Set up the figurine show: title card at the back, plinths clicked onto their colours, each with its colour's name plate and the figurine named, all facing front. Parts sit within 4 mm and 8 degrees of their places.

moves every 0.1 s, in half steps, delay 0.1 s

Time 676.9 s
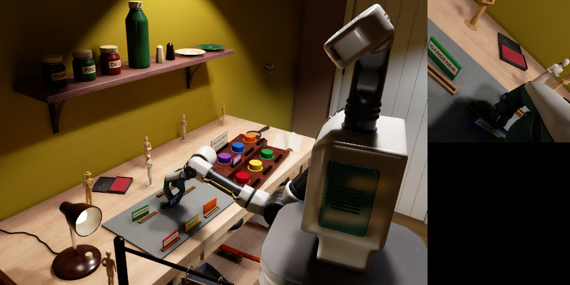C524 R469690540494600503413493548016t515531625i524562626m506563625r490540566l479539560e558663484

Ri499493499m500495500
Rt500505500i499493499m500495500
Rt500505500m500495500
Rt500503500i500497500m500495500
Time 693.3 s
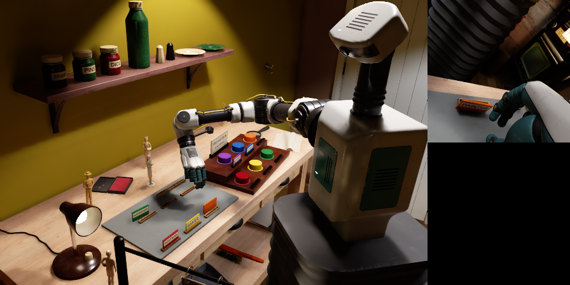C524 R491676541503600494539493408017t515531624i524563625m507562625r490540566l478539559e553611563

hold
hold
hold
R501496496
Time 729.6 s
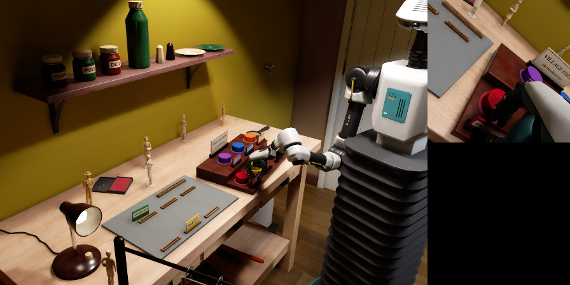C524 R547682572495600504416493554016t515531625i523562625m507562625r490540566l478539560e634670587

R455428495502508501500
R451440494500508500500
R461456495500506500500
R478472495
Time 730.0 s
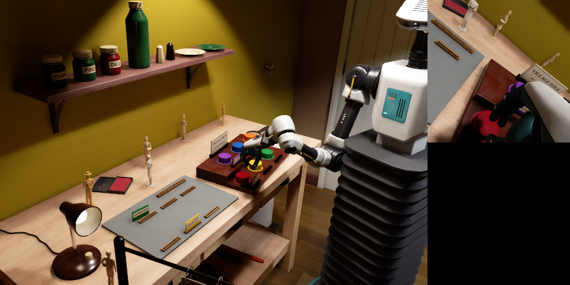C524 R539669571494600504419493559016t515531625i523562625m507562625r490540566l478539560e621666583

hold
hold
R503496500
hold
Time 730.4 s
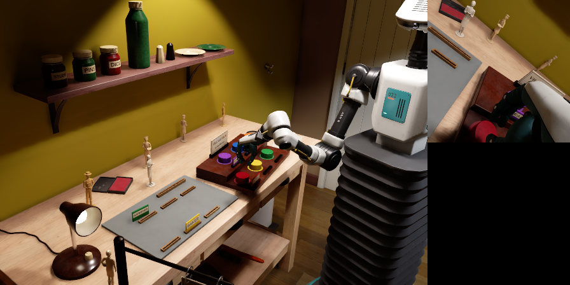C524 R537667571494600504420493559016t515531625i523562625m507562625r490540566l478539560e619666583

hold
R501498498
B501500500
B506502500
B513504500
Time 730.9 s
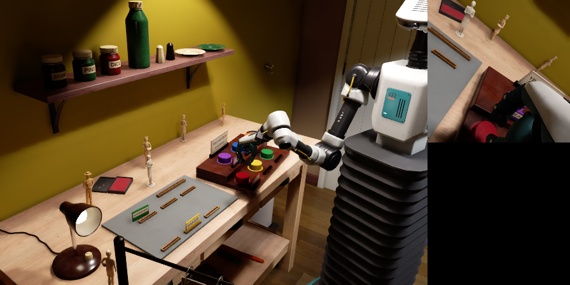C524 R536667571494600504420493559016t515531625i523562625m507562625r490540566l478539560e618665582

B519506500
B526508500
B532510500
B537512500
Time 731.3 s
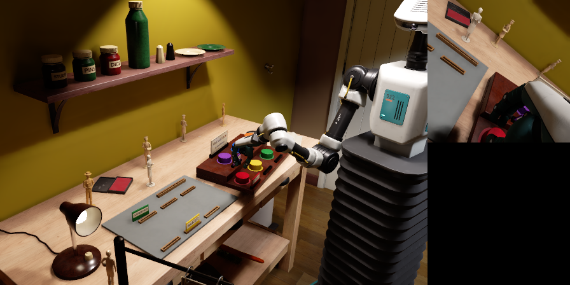C524 R530667562494600504420493559016t515531625i523562625m507562625r490540566l478539560e612665573

B541513500
B544514500
B547515500
B549515500
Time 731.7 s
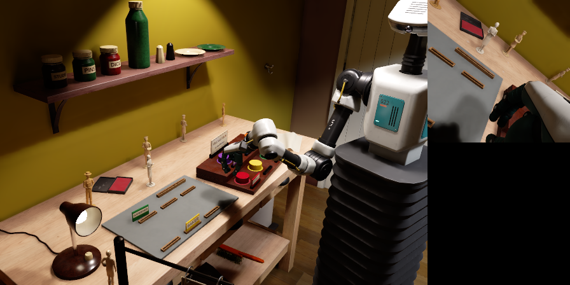C524 R518667546494600504420493559016t515531625i523562625m507562625r490540566l478539560e601666558

B550515500
B551516500
B549516500
B548515500
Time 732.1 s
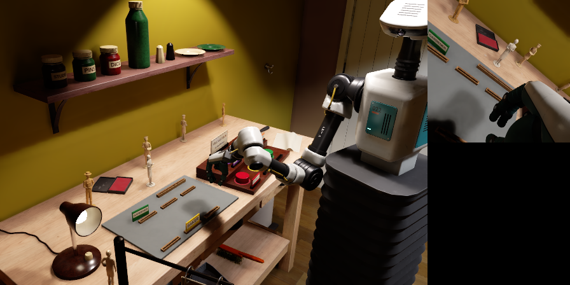C524 R505667528494600504420493559016t515531625i523562625m507562625r490540566l478539560e587666540

B545514501
B542513501
B537512500
B533510500
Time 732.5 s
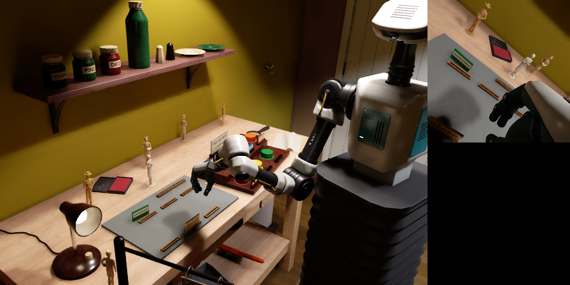C524 R493667513494600505420493559016t515531625i523562625m507562625r490540566l478539560e576666525

B527509500
B521507500
B514505500
B508502500
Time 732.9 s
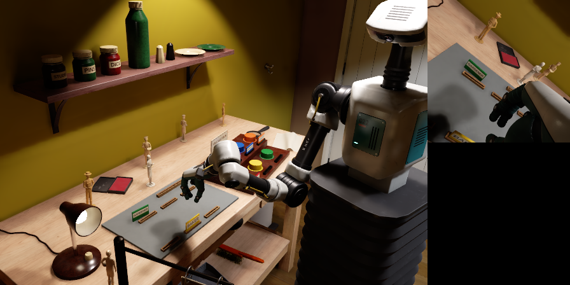C524 R488667505494600505420493559016t515531625i523562625m507562625r490540566l478539560e570666517

hold
hold
hold
hold
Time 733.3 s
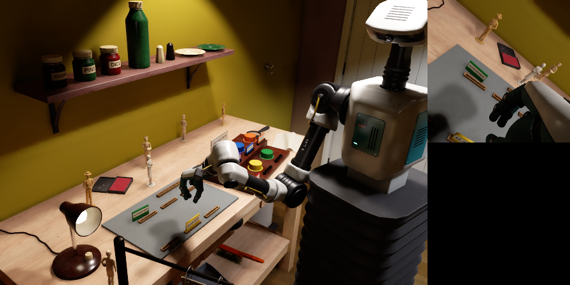C524 R488667505494600504420493559016t515531625i523562625m507562625r490540566l478539560e570666517

hold
hold
hold
hold
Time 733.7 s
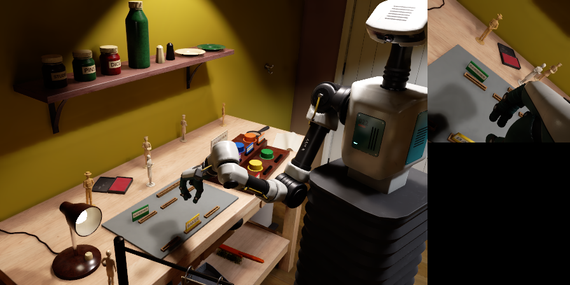C524 R487667504494600504420493559016t515531625i523562625m507562625r490540566l478539560e570665516

hold
R504514501
R504536501
R506566502
R506582502
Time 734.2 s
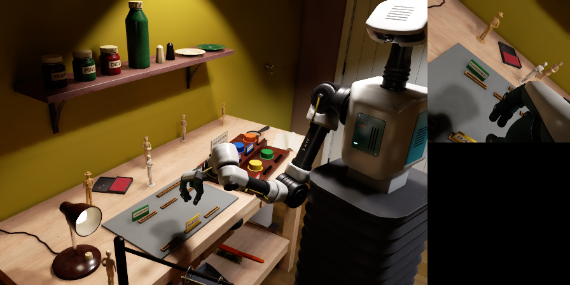C524 R488672505494600504420493559016t515531625i523562625m507562625r490540566l478539560e573667519

R508584503
R506572502
R504548501
R503530500
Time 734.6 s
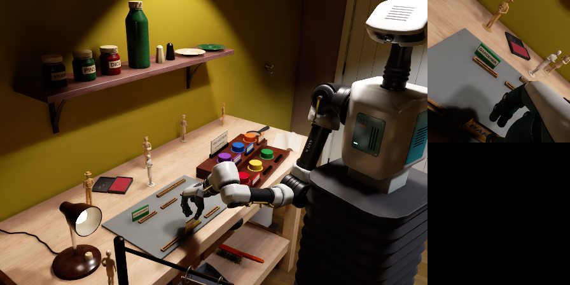C524 R488687505494600504420493559016t515531625i523562625m507562625r490540566l478539560e579669522

R501512498
R501502498500498500500
hold
hold
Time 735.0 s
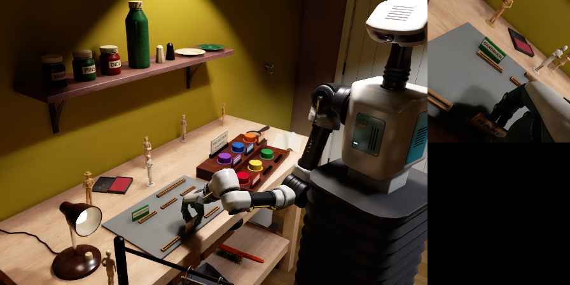C524 R488690505494600504419493559016t515531625i523562625m507562625r490540566l478539560e580669523

hold
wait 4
Rt500506500i500495500m500495500
hold
Rt500506500i500495500m500495500
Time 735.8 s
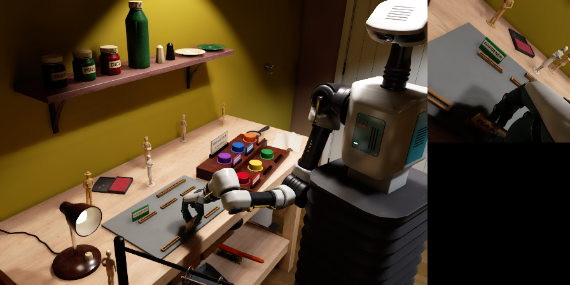C524 R488690505494600504419493558008t515535625i524559626m507558625r490540566l478539560e580669523

Rt500506500i500494500m500495500
Rt500505500i500495500m500495500
Ri500494500m500494500
Rt500506498i500498499m499498499
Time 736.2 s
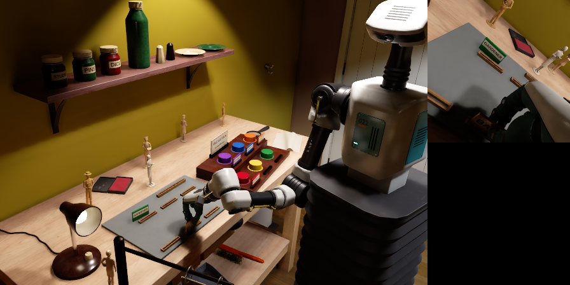C524 R488690505494600504419493558001t515538626i524554626m507554626r490540566l478539560e579669523

Rt501511496i499497498m499498498r500500498l500500498
Rt501514495i499496497m499497497r500500497l501500497
Rt501512496
Ri498493497m500493497r500500497l501501497
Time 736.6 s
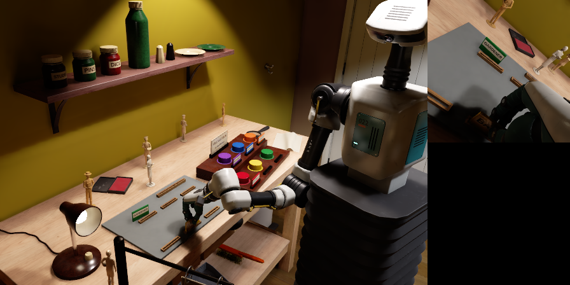C524 R488690505494600504419493558000t515540625i524555626m506555625r490540563l479539557e579669523

Ri498493498r500500497
hold
Rm499494497r500500497l500500498
hold
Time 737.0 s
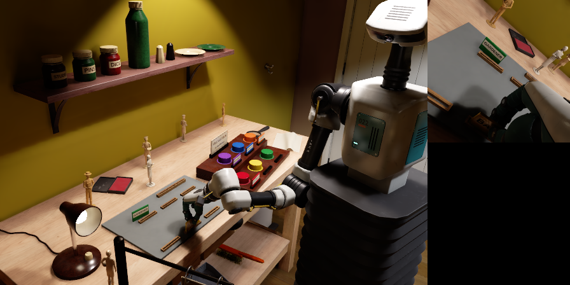C524 R488690505494600504419493558000t515540625i524554626m507554625r490540560l479540555e580669523

hold
R503490500t501512496r500501498l500501498
R503478500
R504456498501498498500
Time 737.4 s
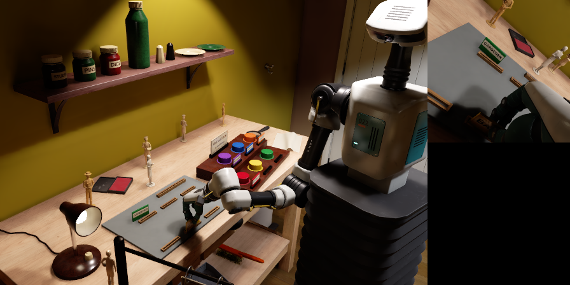C524 R489689506494600504419493558000t515540625i524554626m506554625r490541558l479541552e579669523

R508432496504494498500r499501499l500501499
R517414495505488497500
R522408495507486495500
R522418495507486495500r500501499l500500499
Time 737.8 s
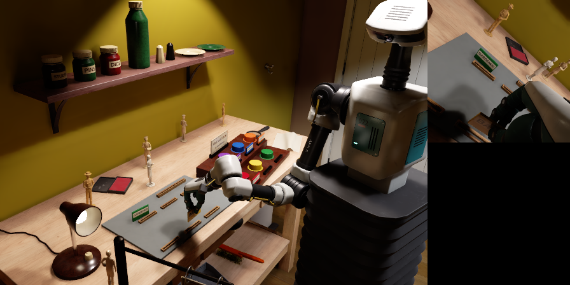C524 R491675505496600507415493553000t515540625i524554626m506554625r490542557l478542552e576668519

R519438495505490497500
R512462497504492498500
hold
hold
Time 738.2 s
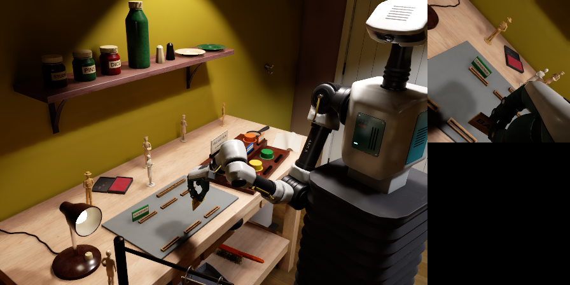C524 R493666505497600510412493548000t515540625i524554626m506554625r490542556l478542551e574667516

hold
hold
B497499500
B490497500
B483494500
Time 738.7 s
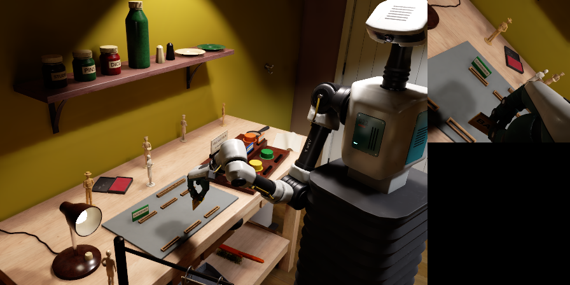C524 R494667505497599510412493548000t515540625i524554626m506554625r490542556l478542551e575667517

B476492500
B469490500
B463488500
B457487500
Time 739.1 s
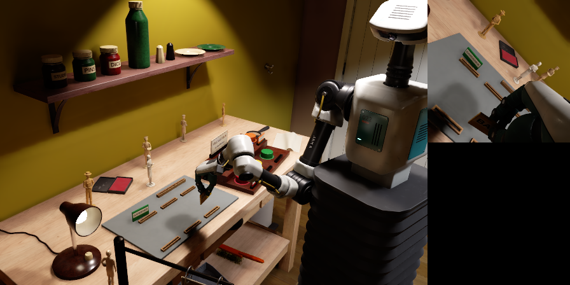C524 R502666517497600510412493548000t515540625i524554626m506554625r490542556l478542551e583667528

B452485500
B448483499
B445482499
B442482500
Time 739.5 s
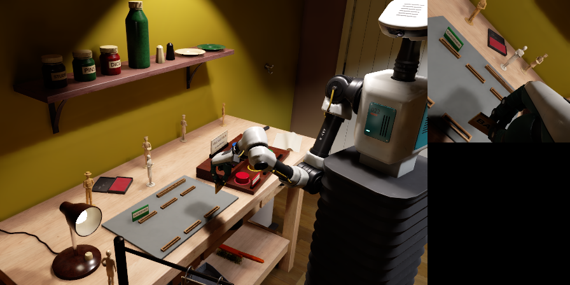C524 R515666535497600510413493548000t515540625i524554626m506554625r490542556l478542551e596667546

B439481500
B438480500
B438480500
B439480500
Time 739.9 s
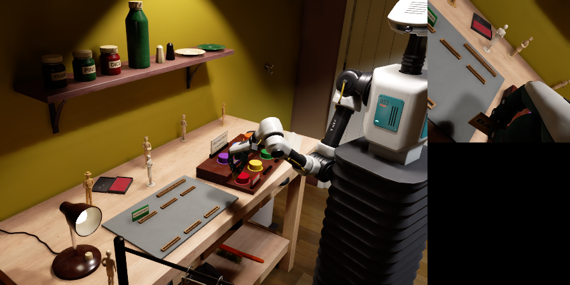C524 R532666557497600510413493548000t515540625i524554626m506554625r490542556l478542551e613667568

B440481499
B441481499
R502496497 B445482500
B449484500
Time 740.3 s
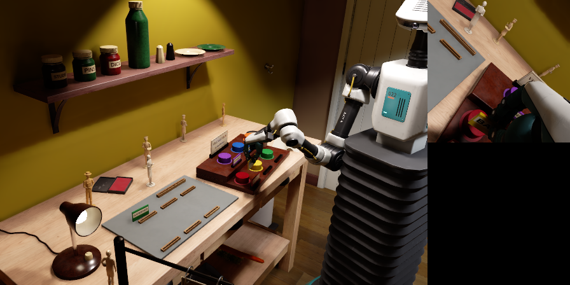C524 R547666578497600509413493548000t515540625i524554626m506554625r490542556l478542551e628667589

B453485500
B458487500
B464489500
B470491500
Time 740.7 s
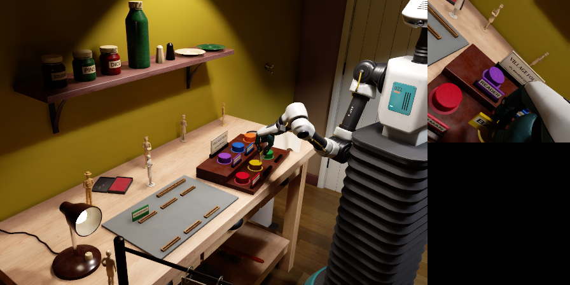C524 R559666594497600509413493548000t515540625i524554626m506554625r490542556l478542551e640667604

B476492500
B483494500
B490497500
hold
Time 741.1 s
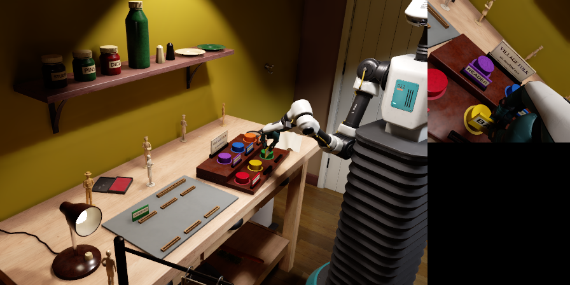C524 R564666600497600509413493548000t515540625i524554626m506554625r490542556l478542551e644667610

hold
hold
hold
hold
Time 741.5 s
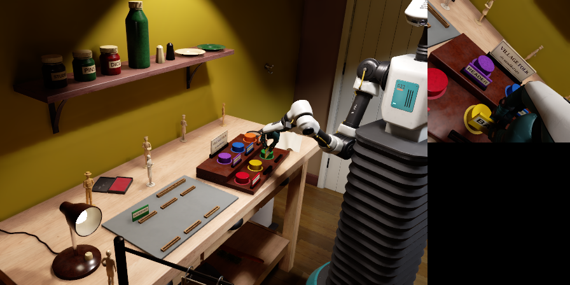C524 R563666599497599510413493548000t515540625i524554626m506554625r490542556l478542551e644667610

Rt502512496i498492497m500495498r500501500
hold
hold
hold
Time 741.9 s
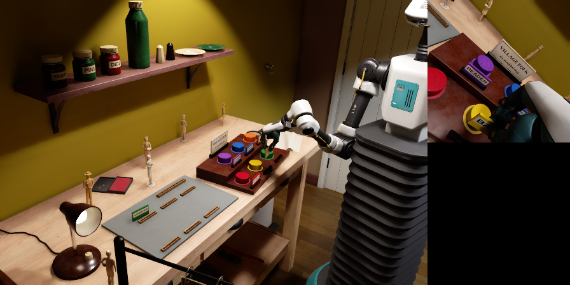C524 R563666600497600510413493548000t515540625i524554626m507555626r490543556l478542551e644667611

R503510500
R506524502
R509544505500502500500
R509556505499502502500
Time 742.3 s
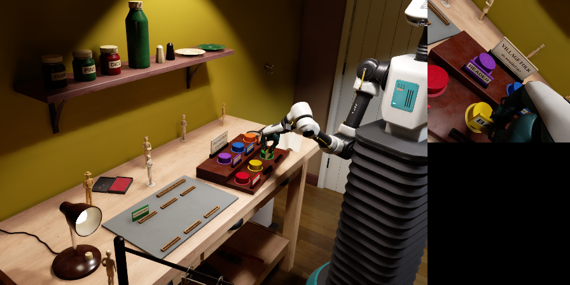C524 R564671600497600510413493548000t515540625i524554626m507555626r490543556l478542551e647668612

R508558503
R506552502
R506536499
R504522498
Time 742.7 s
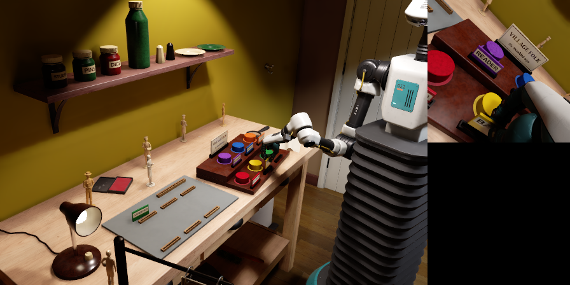C524 R565681601497600509413493549000t515540625i524554626m507555626r490543556l478542551e653670616

hold
R501500498
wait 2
R501498498502502501500
R500502500507504501500
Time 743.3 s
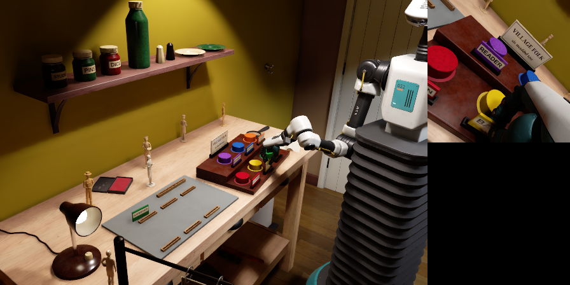C524 R565683601497600509413493549000t515540625i524554626m507555626r490543556l478542551e653670616

R501506498507504501500
R501508498
R501506498
R498504496
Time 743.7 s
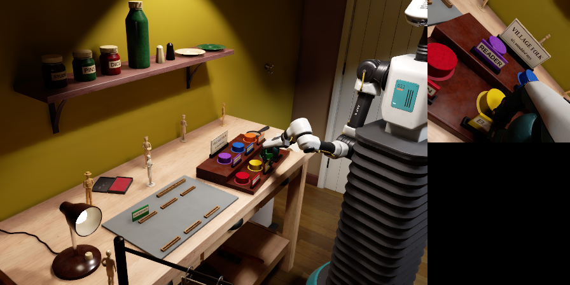C524 R565684601497599512414491551000t515540625i524554626m507555626r490543556l478542551e654670615

R499502494497500500500
R501500496492500504500
R503502500491500505500
R505504504492500507500
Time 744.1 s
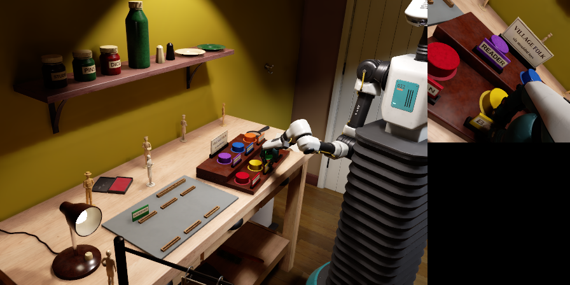C524 R564685600495599509414491551000t515540625i523554626m507555626r490543556l478542551e654670616

R503504502495500503500
R503500500
hold
hold
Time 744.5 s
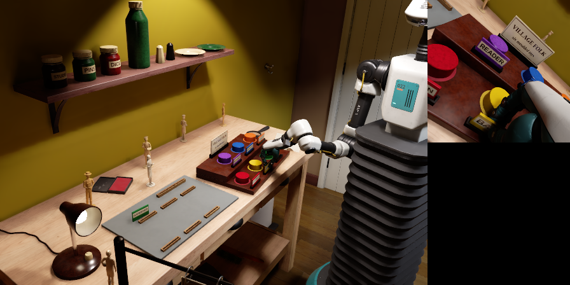C524 R565686601493600506414491551000t515540625i523554626m507555626r490543556l478542551e656671618

hold
Rt502509497i499495498m499495498
Rt501503499i500498499m500498499
Rt500499500i500501500m500501500
